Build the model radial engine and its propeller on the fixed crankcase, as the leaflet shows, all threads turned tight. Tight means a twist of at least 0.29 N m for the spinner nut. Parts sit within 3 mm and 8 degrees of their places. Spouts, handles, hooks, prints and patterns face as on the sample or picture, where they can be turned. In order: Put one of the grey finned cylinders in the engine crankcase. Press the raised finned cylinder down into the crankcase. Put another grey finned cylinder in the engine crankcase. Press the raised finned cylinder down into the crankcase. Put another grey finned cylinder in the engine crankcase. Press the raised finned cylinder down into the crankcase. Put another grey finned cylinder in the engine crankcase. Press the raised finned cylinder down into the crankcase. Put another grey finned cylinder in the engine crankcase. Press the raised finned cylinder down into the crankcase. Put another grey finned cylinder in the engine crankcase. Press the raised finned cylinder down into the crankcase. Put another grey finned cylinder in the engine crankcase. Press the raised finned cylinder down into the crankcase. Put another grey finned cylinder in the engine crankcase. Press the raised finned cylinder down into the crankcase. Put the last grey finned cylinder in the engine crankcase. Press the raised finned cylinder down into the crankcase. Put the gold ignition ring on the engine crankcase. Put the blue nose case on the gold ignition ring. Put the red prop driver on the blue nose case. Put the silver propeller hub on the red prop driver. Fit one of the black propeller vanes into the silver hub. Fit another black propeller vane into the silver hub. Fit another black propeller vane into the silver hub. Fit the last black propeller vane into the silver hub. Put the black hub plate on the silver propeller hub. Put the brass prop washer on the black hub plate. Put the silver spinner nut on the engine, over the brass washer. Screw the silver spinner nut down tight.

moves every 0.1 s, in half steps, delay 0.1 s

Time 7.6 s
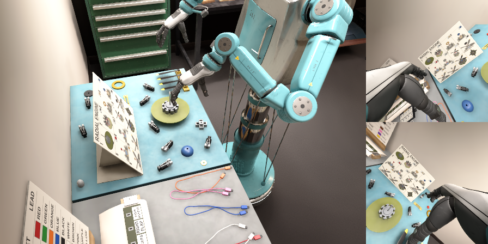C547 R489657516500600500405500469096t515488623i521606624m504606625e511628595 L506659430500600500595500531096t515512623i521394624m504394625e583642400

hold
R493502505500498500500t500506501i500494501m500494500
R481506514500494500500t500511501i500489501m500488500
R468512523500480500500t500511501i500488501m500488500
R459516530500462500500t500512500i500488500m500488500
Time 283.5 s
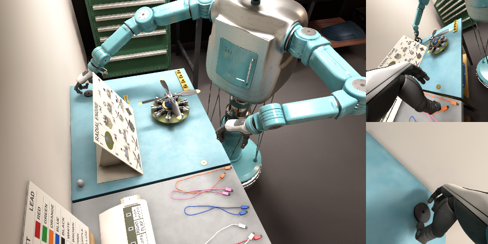C547 R376740530500600500404500472037t515511614i515583615m506543574e456660570 L546699414500600500588500452063t515492625i522414626m504415625e635641413

hold
R500502500
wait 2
R500504500t501504494i500497494
R500506500i500496493
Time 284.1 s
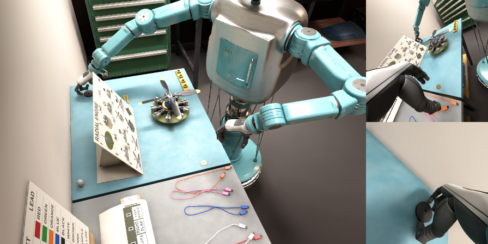C547 R376741530500600500404500472037t515511614i515583615m506543574e456661569 L546699414500600500588500452063t515492625i522414626m504415625e635641413

R500506498t501504494i500496494
R500506500500500498500t501503497i501495498
R500506500t501505499
R500504500t501505500i500498500
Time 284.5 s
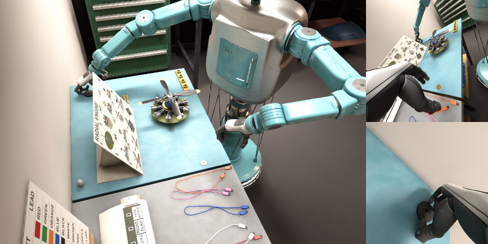C547 R377743530500600500404500472029t516516607i516577608m506543574e457662568 L546699414500600500588500452063t515492625i522414626m504415625e635641413

R500504500t500502500i500498499
Rt500504499i501495498m500500497
Rt500506499i501493498
Rm500500497
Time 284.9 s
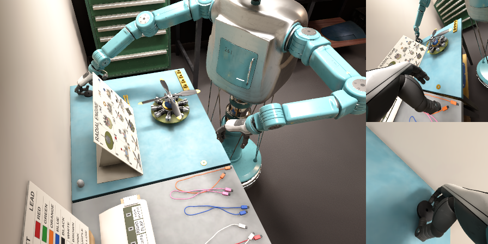C547 R376743530500600500404500472027t516518607i516577607m506543574e457663567 L546699414500600500588500452063t515492625i522414626m504415625e635641413

Rm500500497
Rm500500497
Rm500500497
R500494500
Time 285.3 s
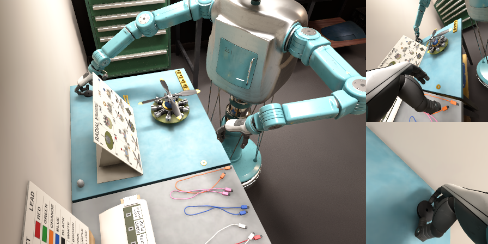C547 R376743530501600500404500472027t516518607i516576607m506544569e457663567 L546699414500600500588500452063t515492625i522414626m504415625e635641413

R500480500m500500497e493474513
R504466498
R512460499t500507498i501493498m500500497
R532458497500496500500
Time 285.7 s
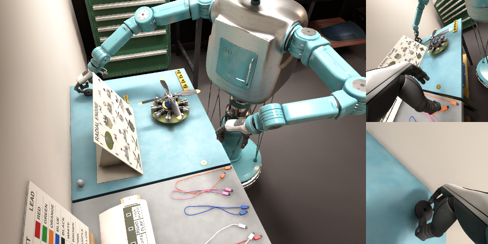C547 R377738529500600500404500472026t516518607i516575607m506544566e455658570 L546699414500600500588500452063t515492625i522414626m504415625e635641413

R563454496500490500500i501493499m500501498
R585452490500478500500
R598454485500464500500
R600456481500448498500
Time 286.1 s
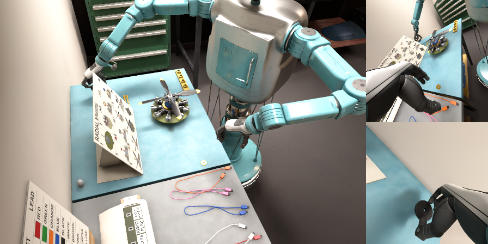C547 R391729528500600500408500461026t516519607i516575608m506545564e455648585 L546699414500600500588500452063t515492625i522414626m504415625e635641413

R596460481500438498500
R592464481500430498500
R588466478500428498500
R587466476500426498500
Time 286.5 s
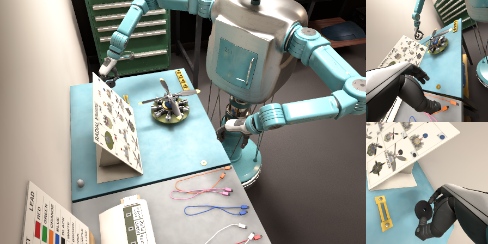C547 R411721524500600501434500425026t516519607i516575608m506545564e459643599 L546699414500600500588500452063t515492625i522414626m504415625e635641413

R587466474498426498500
R587468472498426498500e503488508
R587468470500426498500
R585468468500426498500
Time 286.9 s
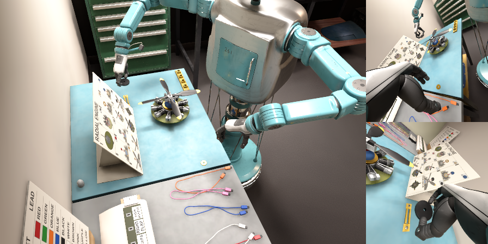C547 R430714519500600500481500402026t516519607i516575608m506545564e461641604 L546699414500600500588500452063t515492625i522414626m504415625e635641413

R585470468498426498500
R586472466498426498500
R586474464500426498500
R586474462500428498500
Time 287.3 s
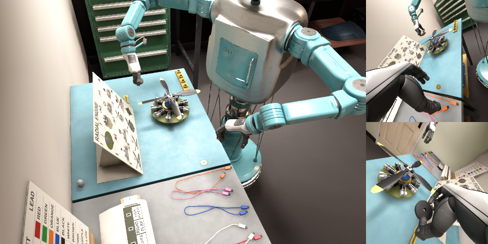C547 R448708513500600500534500406026t516519607i516575608m506545564e459640600 L546699414500600500588500452063t515492625i522414626m504415625e635641413

R586476460500428498500e479492442
R588480458500434498500e480490434
R593482453500440500500e483492428
R595490451498452500500e485496422
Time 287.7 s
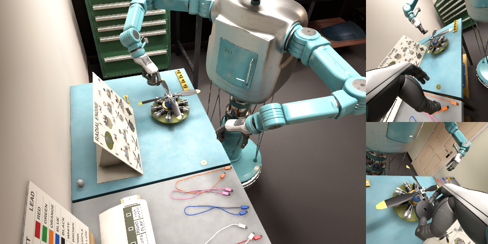C547 R466703504500600501575500434026t516519607i516575608m506545564e455639588 L546699414500600500588500452063t515492625i522414626m504415625e635641413

R591502448500468498500e489500423
R572516459500482498500e496506441
R543526472e500512462
R519526490e500510482
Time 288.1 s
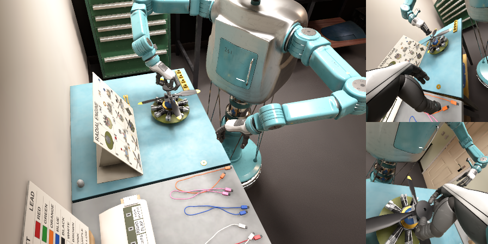C547 R484704495500600500588500452026t516519607i516575608m506545564e453639573 L546699414500600500588500452063t515492625i522414626m504415625e635641413

R506516497
hold
hold
hold
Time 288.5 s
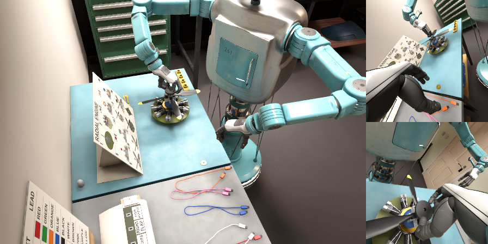C547 R485707494500600500587500452026t516519607i516575608m506545564e453640570 L546699414500600500588500452063t515492625i522414626m504415625e635641413

R496498498504500498500
R496498496508500497500
R496496496508500497500
R498498496508500499500
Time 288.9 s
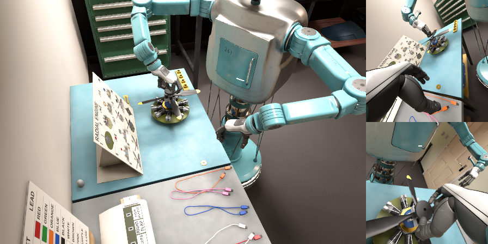C547 R485707493502600504588500452026t516519607i516575608m506545564e453640569 L546699414500600500588500452063t515492625i522414626m504415625e635641413

R498504498
R500510498
R500514500
R500516500
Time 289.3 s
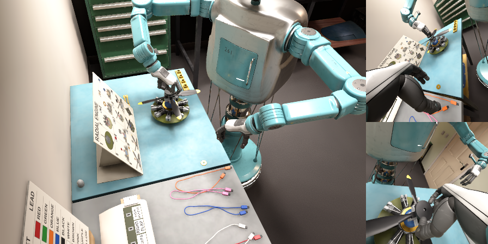C547 R485708493502600507588501452026t516519607i516575608m506545564e453641566 L546699414500600500588500452063t515492625i522414626m504415625e635641413

R500518500
R500516500
R500510500
hold
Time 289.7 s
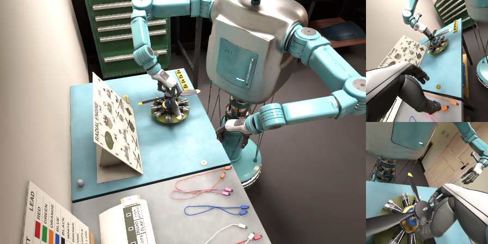C547 R485711493502600507587501452026t516519607i516575608m506545564e453642566 L546699414500600500588500452063t515492625i522414626m504415625e635641413

hold
hold
R500506502
R500510502
R500510500
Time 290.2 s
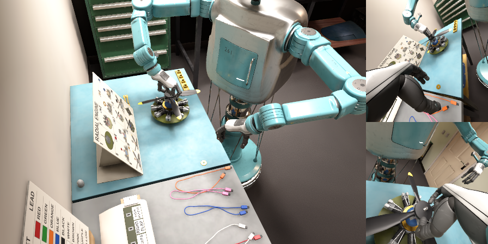C547 R485712493502600507588501452026t516519607i516575608m506545564e453643566 L546699414500600500588500452063t515492625i522414626m504415625e635641413

hold
hold
Rt500506499m500501499
R500502502t500503500i501497499m500500499
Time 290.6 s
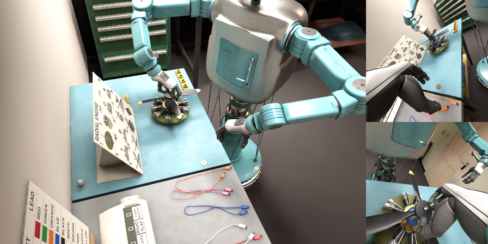C547 R485713493502600506588501452026t516519607i516575608m506545564e453643566 L546699414500600500588500452063t515492625i522414626m504415625e635641413

R500500502t500500499i500500501m500499500
R500498500t499499500i500501500m500499501
R500496500t499498500i499502500
R500486500t500497502i500503500
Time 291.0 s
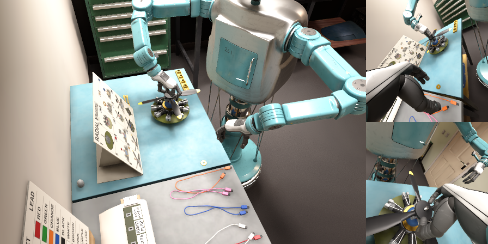C547 R485712493502600507587501452026t516519606i516576608m506544563e453643566 L546699414500600500588500452063t515492625i522414626m504415625e635641413

R498474500t500494505i499506504m500500503
R498470500t500493507i499506507m500500506
R500474500i499505507m500499507
R500486500m500500506
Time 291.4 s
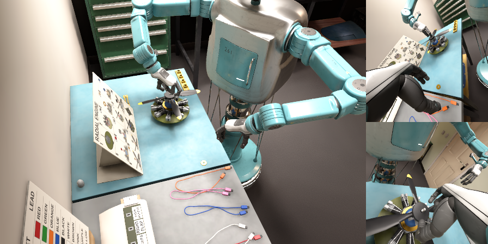C547 R484708493502600507588501452035t515513611i515582612m506544567e453641566 L546699414500600500588500452063t515492625i522414626m504415625e635641413

Rt500499502m500500504
Rm500500503
hold
R500500500
R500490500
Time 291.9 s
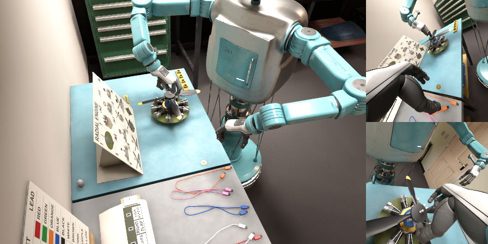C547 R484706493502600507588501452039t515510615i515584616m506543574e453641567 L546699414500600500588500452063t515492625i522414626m504415625e635641413

R498474498e500482500
R490456503500502500500e499474506
R473442511500504500500e500474522
R454434522500512500500e502476546
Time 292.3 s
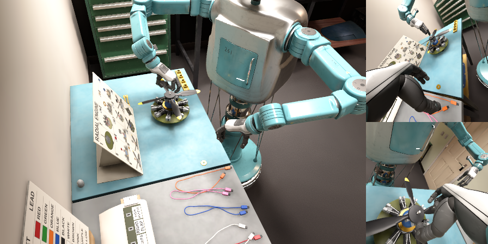C547 R484701493502600507587502451039t515510615i515584616m506543574e453638567 L546699414500600500588500452063t515492625i522414626m504415625e635641413

R437426530498524500500e504476559
R428424535496534502500e509474573
R424424535496538502500
R424426537496538504500
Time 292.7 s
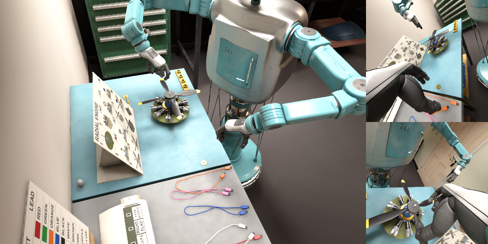C547 R471686499503600504578501438039t515510615i515584616m506543574e454633579 L546699414500600500588500452063t515492625i522414626m504415625e635641413

R422430537496540504500
R424432535498534504500
R429436533500526502500
R441448529500516502500
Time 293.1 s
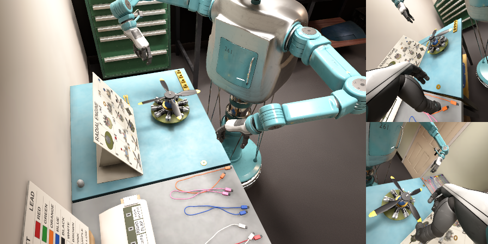C547 R455671506501600501559500419039t515510615i515584616m506543574e457630591 L546699414500600500588500452063t515492625i522414626m504415625e635641413

R458462520500508502500
R475478512
hold
R498498500
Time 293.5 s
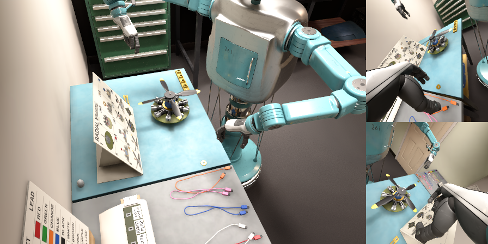C547 R445662511500600500552500415039t515510615i515584616m506543574e458628593 L546699414500600500588500452063t515492625i522414626m504415625e635641413

hold
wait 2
Lt500502500i499497500m500505499
Lt500508501i497490501m500521490
Lt500515500i495485500m501535472
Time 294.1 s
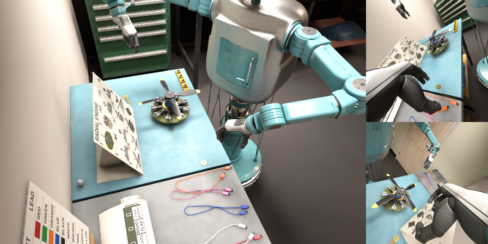C547 R445662511500600500552500415039t515510615i515584616m506543574e457628593 L546699414500600500588500452063t515492625i521414626m504415625e635641413

Lt500517498i495485498m502533457
Li497491497m501520466
hold
Li499498499m501502493
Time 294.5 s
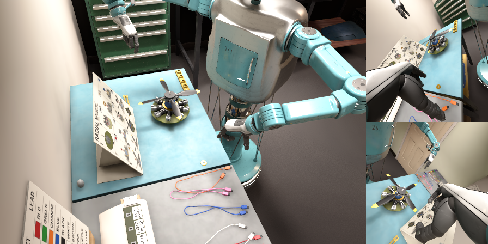C547 R445662511500600500552500415039t515510615i515584616m506543574e457628593 L546699414500600500588500452069t515510624i516396625m505455584e635641413

Lm501500494
Lm500500495
Lt500494501i500501500
L492512503t500488501i500507500
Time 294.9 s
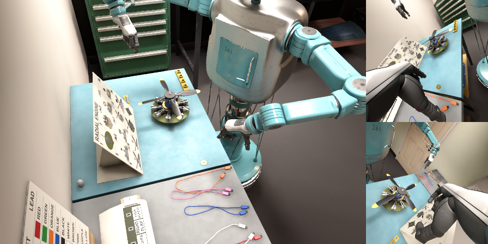C547 R445662511500600500552500415039t515510615i515584616m506543574e457628593 L546699414500600500588500452070t515512623i515398625m506456575e635641413

L479526506t500486500i500511500
L461548510t500487495i500509499
L447566513t500488488i500510490
L436580516t500488484i500512483
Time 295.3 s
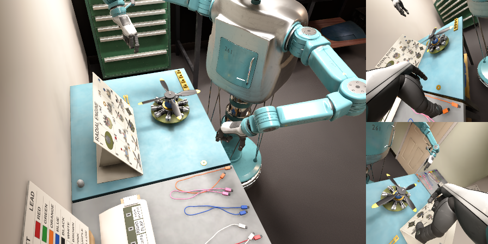C547 R445662511500600500552500415039t515510615i515584616m506543574e457628593 L542705415500600500588500452048t515497623i515409625m506457574e630643412

L432588518t501490487i501510484
L436588518i501509491
L444582517i500503497e435538506
Re502498502 L461564510t500496499i500503499
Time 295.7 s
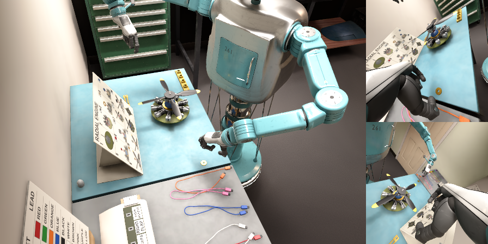C547 R445662511500600500552500415039t515510615i515584616m506543574e457628593 L528723419500600501588500452028t516483607i516424608m506457574e615652412

L477544506
L490522503t499500500i500501500
L498508500t500501500i500501500
Lt500497500i500505499m500500498
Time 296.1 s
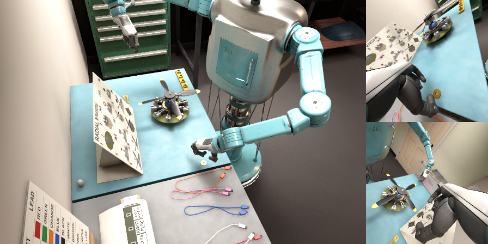C547 R445662511500600500552500415039t515510615i515584616m506543574e458628593 L522733420500600500588500452023t516480606i516426607m506457574e607657413

Lt500499500i500500501m501500500
Lt500497500i500503500m500500499
Lt501500500i500498500m500500501
L500502500i500499500
L500516500
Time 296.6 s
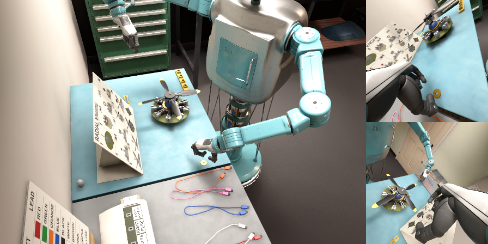C547 R445662511500600500552500415039t515510615i515584616m506543574e458628593 L522733420500600500588500452020t516478606i517429607m506457573e607657413

L500536500t500501500
L500544498
L500540498
L498530500
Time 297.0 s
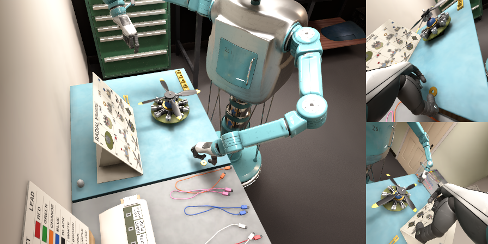C547 R445662511500600500552500415039t515510615i515584616m506543574e458628593 L522739420500600500588500452022t517479606i517427608m506457574e606661414

L500522502
L500512500
hold
hold
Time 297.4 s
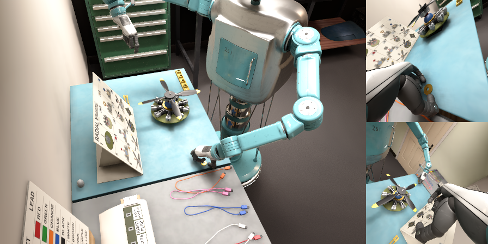C547 R445662511500600500552500415039t515510615i515584616m506543574e458628593 L522744420500600500588500452022t517479606i517428607m506457574e605664416

Lt500496500i500504500
Lt500495500
Li500504501
Lt500497500i500504501
Li500504501
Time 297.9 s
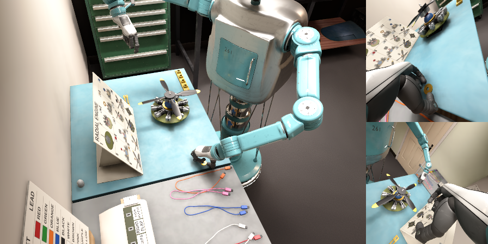C547 R445662511500600500552500415039t515510615i515584616m506543574e458628593 L522744420500600500588500452016t517475606i517431607m506457574e605664416

Lt500498500i500505500
Lt501497500i501505500
Lt501497500i501505500
Lt500501500i500501500
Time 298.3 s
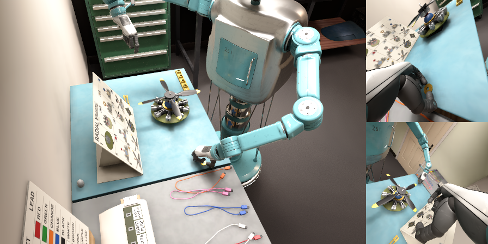C547 R445662511500600500552500415039t515510615i515584616m506543574e458628593 L522744420500600500588500452011t517473607i518436608m506457574e605664416

L502504500500502500500t500498499i500503499m500500498
L502500500m500500497
L500492500t500496499i500504499m500500497
L500484500i501504498m500500497
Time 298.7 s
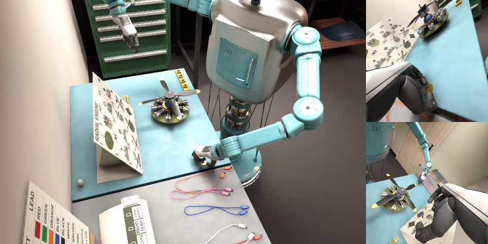C547 R445662511500600500552500415039t515510615i515584616m506543574e458628593 L522744420500600500587500451011t517472607i518436608m506457572e605664416

L500478500m500500497
L500478500m500500497
L500476500
L496464504m500500497
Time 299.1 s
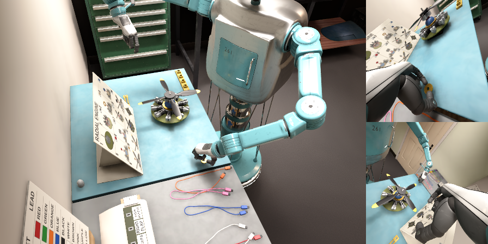C547 R445662511500600500552500415039t515510615i515584616m506543574e458628593 L522739420500600500587500451011t517472607i518436608m506456568e606662415

L491444515t500498498e503458488
L483428535t500499499i500503499m500499498e497450488
L470420561m500499500e485448493
L460422585m500500502
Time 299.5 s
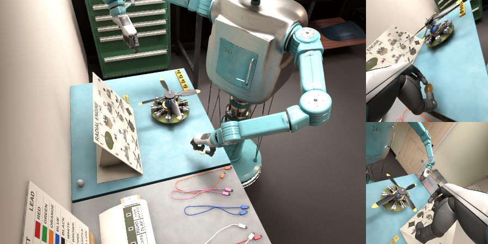C547 R445662511500600500552500415039t515510615i515584616m506543574e458628593 L519727425500600500587500451011t518472607i518436608m506456565e606655413

L451432598
L448448606t500498499i501503499
L445456609t500497499e428466515
L445462611t499498499e419468524
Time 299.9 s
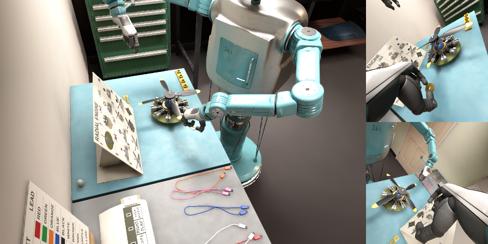C547 R445662511500600501552500415039t515510615i515584616m506543574e458628593 L509713446500600500587500451010t518471607i518437608m506456567e597646413

L445468613e417474532
L443472615
L443480615
L443484611
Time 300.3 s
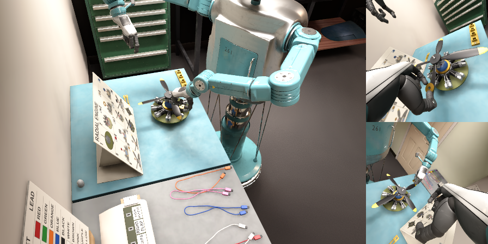C547 R445662511500600500552500415039t515510615i515584616m506543574e458628593 L497707470500600500587500451010t517471607i518437608m506456568e579640420

L448490606e422496561
R500500500 L455498590
L470510563
L482516536
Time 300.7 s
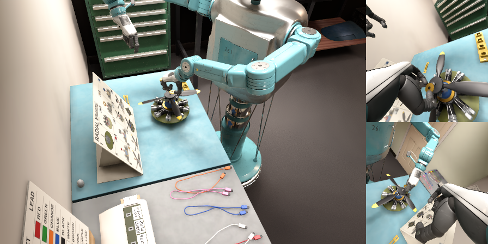C547 R445662511500600500552500415039t515510615i515584616m506543574e458627593 L487706491500600500587500451010t517471607i518437608m506456568e562640432

L493510513
hold
hold
hold
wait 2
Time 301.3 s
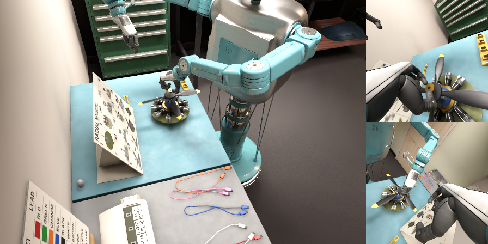C547 R445662511500600500552500415039t515510615i515584616m506543574e458628593 L485707494500600500587500451010t517471607i518437608m506456568e559642436

L500500498
hold
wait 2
L498502496498500496500
L496502496499500494500
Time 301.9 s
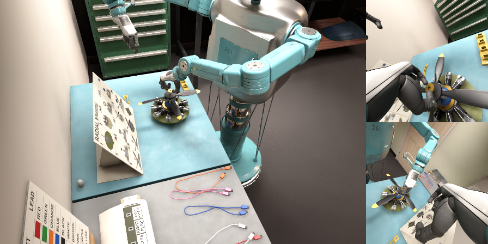C547 R445662511500600500552500415039t515510615i515584616m506543574e458628593 L485707494500600500587500451010t517471607i518437608m506456568e559642436

L496506498500500496500
L498510500
L500514500
L500514500
